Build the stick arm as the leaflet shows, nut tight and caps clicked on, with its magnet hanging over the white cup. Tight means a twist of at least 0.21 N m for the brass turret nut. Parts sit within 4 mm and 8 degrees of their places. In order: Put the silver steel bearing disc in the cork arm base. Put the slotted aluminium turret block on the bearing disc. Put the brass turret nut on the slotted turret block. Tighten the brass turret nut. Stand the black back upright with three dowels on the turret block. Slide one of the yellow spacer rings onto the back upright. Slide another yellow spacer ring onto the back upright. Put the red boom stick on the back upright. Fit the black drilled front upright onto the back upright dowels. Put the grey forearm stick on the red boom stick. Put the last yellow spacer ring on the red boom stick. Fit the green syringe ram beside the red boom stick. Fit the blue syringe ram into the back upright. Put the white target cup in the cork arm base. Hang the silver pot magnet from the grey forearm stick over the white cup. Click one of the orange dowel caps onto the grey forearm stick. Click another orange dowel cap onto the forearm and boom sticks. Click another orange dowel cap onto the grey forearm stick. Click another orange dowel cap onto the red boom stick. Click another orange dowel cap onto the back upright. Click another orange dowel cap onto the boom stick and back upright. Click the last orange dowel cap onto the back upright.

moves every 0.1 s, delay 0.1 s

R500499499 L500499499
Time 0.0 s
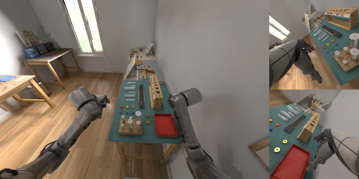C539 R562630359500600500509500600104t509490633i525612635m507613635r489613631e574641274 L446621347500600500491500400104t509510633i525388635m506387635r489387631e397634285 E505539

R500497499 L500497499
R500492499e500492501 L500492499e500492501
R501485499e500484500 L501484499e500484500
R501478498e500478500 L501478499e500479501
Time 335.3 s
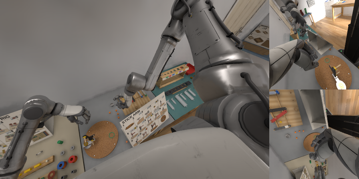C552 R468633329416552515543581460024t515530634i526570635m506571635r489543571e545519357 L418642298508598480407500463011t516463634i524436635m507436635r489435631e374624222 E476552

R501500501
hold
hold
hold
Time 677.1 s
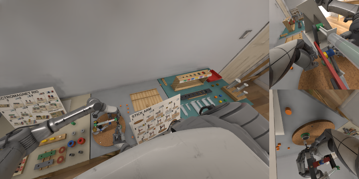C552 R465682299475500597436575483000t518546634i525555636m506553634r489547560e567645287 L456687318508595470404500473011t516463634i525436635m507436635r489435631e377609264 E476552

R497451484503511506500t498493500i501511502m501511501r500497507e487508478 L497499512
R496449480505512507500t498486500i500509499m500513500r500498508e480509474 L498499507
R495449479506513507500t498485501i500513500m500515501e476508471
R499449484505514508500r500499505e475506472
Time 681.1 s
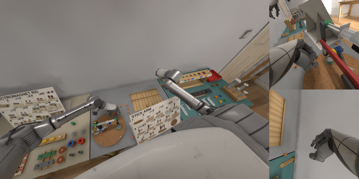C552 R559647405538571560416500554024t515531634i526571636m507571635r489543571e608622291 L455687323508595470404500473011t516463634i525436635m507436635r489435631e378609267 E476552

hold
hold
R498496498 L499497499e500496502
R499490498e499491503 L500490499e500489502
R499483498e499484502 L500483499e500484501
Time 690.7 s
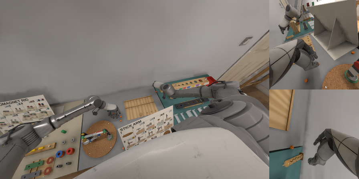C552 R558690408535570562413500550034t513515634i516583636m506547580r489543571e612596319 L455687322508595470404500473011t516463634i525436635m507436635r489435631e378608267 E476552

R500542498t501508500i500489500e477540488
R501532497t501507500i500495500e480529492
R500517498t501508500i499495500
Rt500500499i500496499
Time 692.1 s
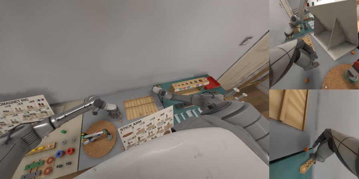C552 R559707408535571562413500549012t515530634i517570635m507547580r489543571e603613314 L455687322508595470404500473011t516463634i525436635m507436635r489435631e378608267 E476552

hold
hold
hold
R500506500
R501513500
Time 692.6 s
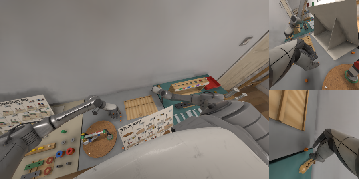C552 R558707408535571562413500549012t515531634i517571636m507547580r489543571e603613314 L455687322508595470404500473011t516463634i525436635m507436635r489435631e378608267 E476552

R501514499
R500510498
R499505498
hold
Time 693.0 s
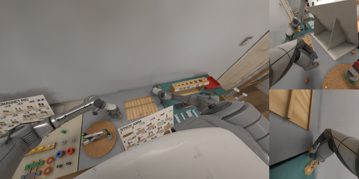C552 R559713408535571562413500549012t515531634i517571636m507547580r489543571e599616314 L455687322508595470404500473011t516463634i525436635m507436635r489435631e378608267 E476552

hold
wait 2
Rt501503500i500496500
Rt501505500i500495500
Ri500495500
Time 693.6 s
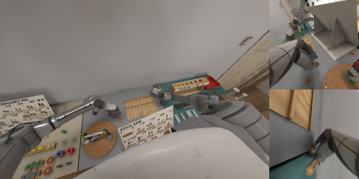C552 R559713408535571562413500549010t516532634i517569636m507547580r489543571e598616314 L455687322508595470404500473011t516463634i525436635m507436635r489435631e378608267 E476552

Rt500504500i500494500
Rt501504500i501495500
Ri501494500
Rt500502499i500496499
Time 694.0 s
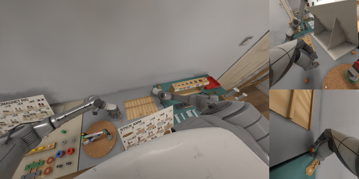C552 R559713408535571562413500549003t516536634i517564636m507547580r489543571e598616314 L455687322508595470404500473011t516463634i525436635m507436635r489435631e378608267 E476552

Rt501506498i501493497m500500498r500501498
R499497499t501509497i502492496m500500496r500500497
Rt501510497i501492497r500500497
R499494498t501510498m500500497r500500497
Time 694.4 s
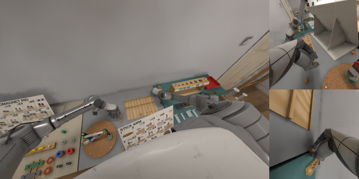C552 R559713408535571562413500549002t516536634i518562635m507547577r489544569e598616314 L455687322508595470404500473011t516463634i525436635m507436635r489435631e378608267 E476552

R499490498t501509498m500500497r500500497
R500490498t501509498m500500497r500500497
R500494498
Rt501509497m500500497r500501497
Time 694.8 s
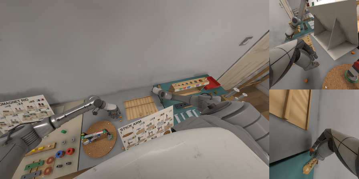C552 R559710408534571562413500549002t516537634i517562635m507547574r489544566e600616313 L455687322508595470404500473011t516463634i525436635m507436635r489435631e378608267 E476552

hold
Rt501509497m500500497r500501497
R499498499t501508498m500500497r500501497
hold
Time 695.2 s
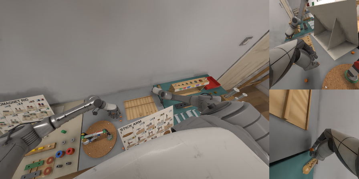C552 R559710408535571562413500549002t516537634i517563635m507547570r489545562e600616313 L455687322508595470404500473011t516463634i525436635m507436635r489435631e378608267 E476552

R497497499499501501500m500501498r500501499
R493496498497502502500
R489495497494502504500
R488494497493502505500
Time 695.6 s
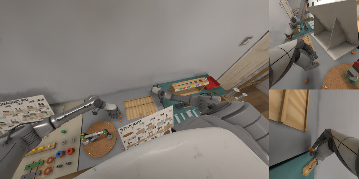C552 R556709408533575557414500551002t516537634i517562635m507548569r489546561e600615314 L455687322508595470404500473011t516463634i525436635m507436635r489435631e378608267 E476552

R488494498492503505500
R487494498491504505500
R486495497490504506500
R486495497490504506500
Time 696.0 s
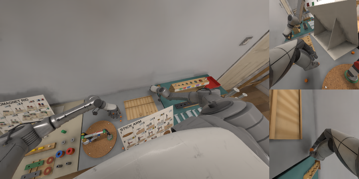C552 R552708407530583547416499554002t516537634i517562635m507548569r489546561e600610319 L455687322508595470404500473011t516463634i525436635m507436635r489435631e378608267 E476552

R484495497490504507500
R484495497489504507500
R484496497489504508500
R483496498489505508500
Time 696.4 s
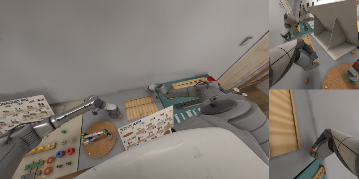C552 R545707406523592532419500559002t516537634i517562635m507548569r489546561e599604326 L455687322508595470404500473011t516463634i525436635m507436635r489435631e378608267 E476552

R483497497488505509500
R483496498488505509500
R483497497489505509500
R482497497489505510500
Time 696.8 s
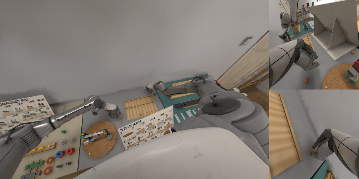C552 R537707404512598514424500565002t516537634i517562635m507548569r489546561e595600332 L455687322508595470404500473011t516463634i525436635m507436635r489435631e378608267 E476552

R482498497489505510500
R482499497489505510500
R482499497489505511500
R484500497490505511500
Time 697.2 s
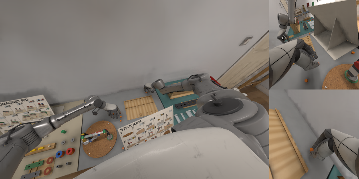C552 R529707403497600497429500571002t516537634i517562635m507548569r489546561e590599336 L455687322508595470404500473011t516463634i525436635m507436635r489435631e378608267 E476552

R484500497491504510500
R484501496491504510500
R485501496491505510500t501509497m500500499r500501499
R485502496492505510500
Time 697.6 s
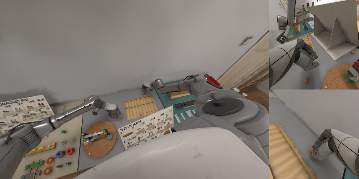C552 R522707401481597484434500575002t516537634i517562635m507548569r489546561e585601337 L455687322508595470404500473011t516463634i525436635m507436635r489435631e378608267 E476552

R486502497492504509500
R487503496493504509500
R488502497494504508500
R489503496494503508500
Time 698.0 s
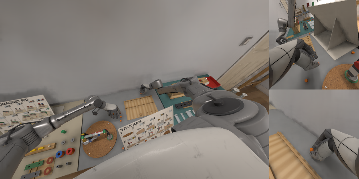C552 R515709400466591475439500579002t516537634i517562635m507548568r489547560e580606336 L455687322508595470404500473011t516463634i525436635m507436635r489435631e378608267 E476552

R489502497495503507500
R491502497496503506500
R493503497497502504500
R496506498
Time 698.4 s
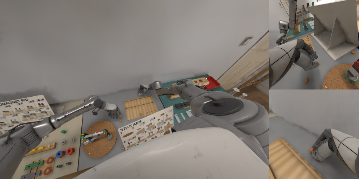C552 R511710399456585470443500582002t516537634i517562635m507548568r489547560e574611335 L455687322508595470404500473011t516463634i525436635m507436635r489435631e378608267 E476552

R499505498
R500502498
hold
hold
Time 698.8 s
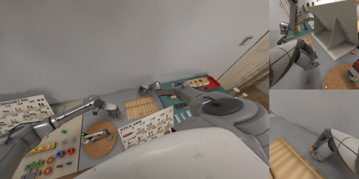C552 R510712399456584469443500582002t516537634i517562635m507548568r489547560e570613334 L455687322508595470404500473011t516463634i525436635m507436635r489435631e378608267 E476552

hold
R499500498
R499502498
hold
R500500498500500500500t501507498i501494498
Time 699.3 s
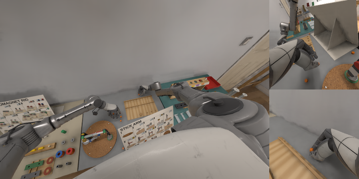C552 R510713399456584469443500582002t516537634i517562635m507548568r489547560e569614334 L455687322508595470404500473011t516463634i525436635m507436635r489435631e378608267 E476552

Rt500502500i500498500
Rt500499500i500501500
hold
Rt500499500
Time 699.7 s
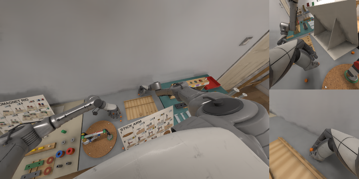C552 R510713400455584469443500582004t516537634i517564636m507548568r489547560e569614334 L455687322508595470404500473011t516463634i525436635m507436635r489435631e378608267 E476552

Rt500498500i500501500
Rt499496500i499503500
Rt499492500i499507499m500499503r500499503
Rt499491501i499508500m500500505r500497506
R500499497t498490501i499508500m500497506r500497508
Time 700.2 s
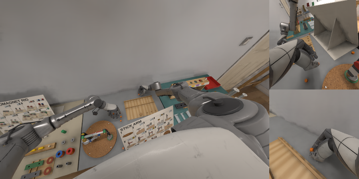C552 R510713400455584469443500582008t516534633i517568635m507548569r489546561e569614334 L455687322508595470404500473011t516463634i525436635m507436635r489435631e378608267 E476552

Rt498491501m500499507r500498507
R500496497t499492501i500501500m500501505r500500505
R500492497i500498500m499501505r500500503
R500489498t500499501m499500502r500500502
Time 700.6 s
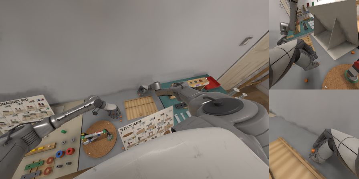C552 R510713399456584469443500582018t515527634i516574635m507547576r489543569e570614334 L455687322508595470404500473011t516463634i525436635m507436635r489435631e378608267 E476552

R500488498501500500500t501505500m500500502
R498490497504500495500t501506500m500500502
R498493497508500489500i500499500
R497494496510500486500
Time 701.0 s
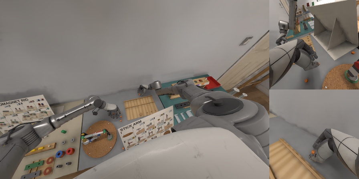C552 R510709399458586471443500582015t515528634i516572635m507547579r489543571e576609335 L455687322508595470404500473011t516463634i525436635m507436635r489435631e378608267 E476552

R497495496510500486500
R497496496510500486500
R497497497510500486500
R496497497510500486500
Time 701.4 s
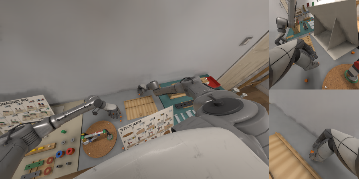C552 R510708399480597486443500582013t515530634i516572635m507547580r489543571e582604337 L455687322508595470404500473011t516463634i525436635m507436635r489435631e378608267 E476552

R496497497510500486500
R497498496510500486500
R497498496510499486500e486491512
R497499496509499485500e482492512
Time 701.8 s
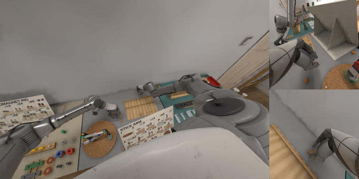C552 R510707399497600499443499582013t515530634i516572635m507547580r489543571e581601339 L455687322508595470404500473011t516463634i525436635m507436635r489435631e378608267 E476552

R496499497509500486500e481496510
R496500496510500486500
R496500496510500485500
R496500497510500485500
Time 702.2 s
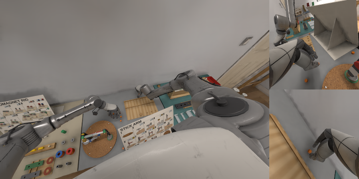C552 R509707398521597515443499582013t515530634i516572635m507547580r489543571e573600343 L455687322508595470404500473011t516463634i525436635m507436635r489435631e378608267 E476552

R496501497510500485500
R497501497510500485500
R497501497510500486500e473509501
R497502496510500486500
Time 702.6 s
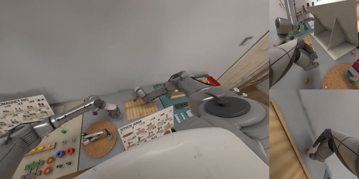C552 R509708398538588527443500582013t515530634i516572635m507547580r489543571e567602344 L455687322508595470404500473011t516463634i525436635m507436635r489435631e378608267 E476552

R497502497510500485500
R497503497510500485500
R497503497510500486500
R498502497506500491500
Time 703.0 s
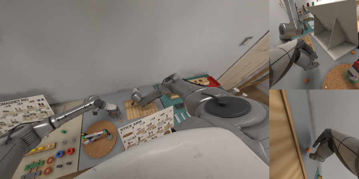C552 R509708398557572540443500582013t515530634i516572635m507547580r489543571e554609341 L455687322508595470404500473011t516463634i525436635m507436635r489435631e378608267 E476552

hold
hold
hold
R500499499
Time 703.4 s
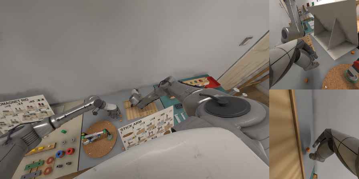C552 R509709398561567543443500582013t515530634i516572635m507547580r489543571e553610341 L455687322508595470404500473011t516463634i525436635m507436635r489435631e378608267 E476552

R500499499
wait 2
R500504498
R499509498
R499510498
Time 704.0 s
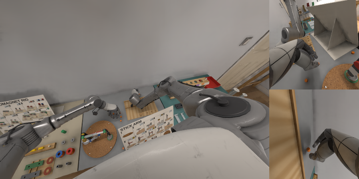C552 R509710398561567543443500582013t515530634i516572635m507547580r489543571e551612340 L455687322508595470404500473011t516463634i525436635m507436635r489435631e378608267 E476552

R499508499
R499504498
hold
R501499499
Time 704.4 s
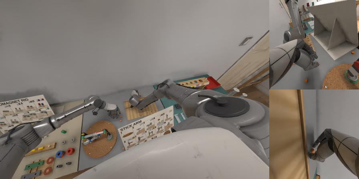C552 R508713397561567543443500582013t515530634i516572635m507547580r489543571e550614338 L455687322508595470404500473011t516463634i525436635m507436635r489435631e378608267 E476552

hold
Rt501503500i500497500
Rt501505500i500495500
Ri500495500
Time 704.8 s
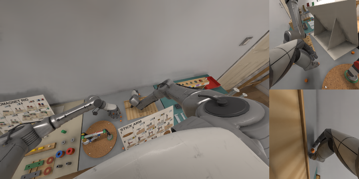C552 R508714397561567543443500582012t515530634i516571635m507547580r489543571e550614338 L455687322508595470404500473011t516463634i525436635m507436635r489435631e378608267 E476552

Rt501505500i501495500
Rt501504500i501495500
Rt501504500i501495500
Rt501504500i501494500
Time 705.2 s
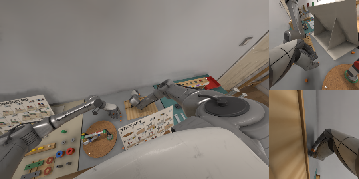C552 R508713398561567543443500582003t516537634i517566636m507547580r489543571e550613338 L455687322508595470404500473011t516463634i525436635m507436635r489435631e378608267 E476552

Rt500503499i500495499m500500499
Rt501507498i501491497m500500497r500500497
Rt501509497i501491496m500500496
Rt500506498i501494498r500500497
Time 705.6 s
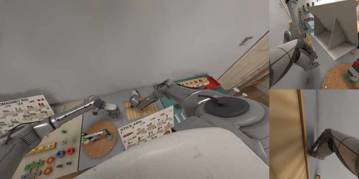C552 R508713398561567543443500582002t516537635i517564636m507547579r489543571e550613338 L455687322508595470404500473011t516463634i525436635m507436635r489435631e378608267 E476552

R500498499t500504499i500497499m500500497r500500497
Rt500504499m500500497r500500497
R500498499t500504499i501496499m500500497r500501498
R500495499t500504499r500501499e498496503
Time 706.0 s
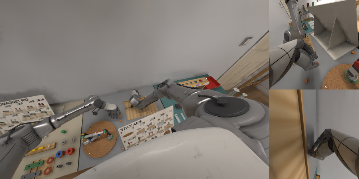C552 R508713397561567543443500582002t516537634i517564636m507547575r489544566e550613338 L455687322508595470404500473011t516463634i525436635m507436635r489435631e378608267 E476552

R500490499e500493506
R500490499
hold
R501498499
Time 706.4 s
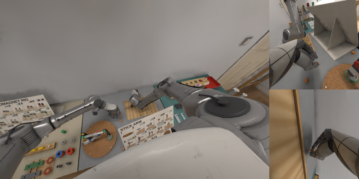C552 R508710397561567543442500582002t516537634i517564636m507547574r489544565e551611340 L455687322508595470404500473011t516463634i525436635m507436635r489435631e378608267 E476552

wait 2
R500499499
hold
R500499499499500502500
R501498499497499505500
R502496500495499507500
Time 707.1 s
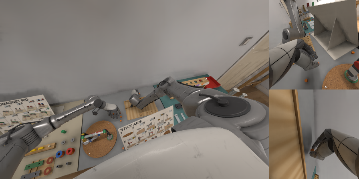C552 R508710397560568542443500582002t516537634i517564636m507547574r489544565e552611340 L455687322508595470404500473011t516463634i525436635m507436635r489435631e378608267 E476552

R502495500494500509500
R502496500493500510500
R502496500492500511500
R502496501491500512500e516488505
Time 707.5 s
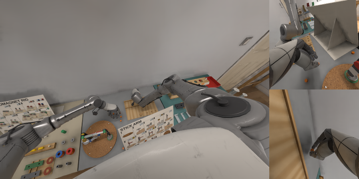C552 R508710397551578536442500582002t516537634i517564636m507547574r489544565e559607342 L455687322508595470404500473011t516463634i525436635m507436635r489435631e378608267 E476552

R503497500491500513500e517488504
R503497501491500514500t500505498i500495498
R503497501490500514500t500506498i500494498m500500499r500500499
R504497501489500514500t501507498m500501498r500501498
